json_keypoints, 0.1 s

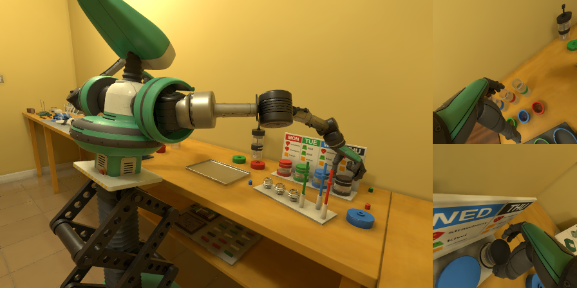R 608 -605 83, 0 -1 -100, 50 -86 1, 61, tips 16 7 124, 25 83 125, 6 83 125, -10 43 57, -22 41 51. L 379 381 340, 0 0 -100, -100 0 0, 96, tips 15 12 123, 21 -106 124, 4 -106 125, -13 -107 122, -28 -104 102. Base. Camera -369 -735 408, 75 62 -25, 65 -76 5
{"right": {"points": [607.8, -604.5, 202.6, 587.4, -570.4, 82.4, 628.0, -640.3, 82.9], "thumb": [15.6, 7.3, 124.4], "index": [24.7, 83.2, 125.4], "middle": [5.7, 83.2, 124.9], "ring": [-9.9, 42.6, 56.5], "little": [-21.9, 41.5, 51.0]}, "left": {"points": [378.7, 381.5, 460.0, 320.6, 381.5, 340.0, 436.6, 381.5, 340.0], "thumb": [15.0, 12.0, 123.1], "index": [21.1, -105.7, 124.2], "middle": [4.0, -106.2, 125.3], "ring": [-12.5, -106.9, 121.5], "little": [-28.2, -104.4, 102.2]}, "base": [0.0, 0.0, 0.000]}

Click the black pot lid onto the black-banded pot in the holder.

{"right": {"points": [587.9, -602.8, 224.2, 566.7, -567.1, 104.0, 609.4, -640.3, 104.5], "thumb": [15.5, 6.5, 124.4], "index": [23.6, 86.2, 125.4], "middle": [5.7, 85.5, 124.8], "ring": [-9.9, 40.6, 62.5], "little": [-20.9, 39.5, 57.1]}, "left": {"points": [378.2, 381.9, 460.1, 320.2, 381.9, 340.1, 436.2, 381.8, 340.1]}, "base": [0.1, -0.2, 0.000]}
